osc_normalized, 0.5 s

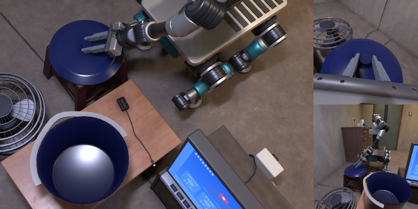R 529 -169 344, 55 -57 -61, -72 -69 0, 43. Camera 1047 581 1892, -35 -23 -91, -78 61 15

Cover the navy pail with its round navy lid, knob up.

[0.132, 0.178, 0.573, 0.003, 0.004, 0.169, 0.45]
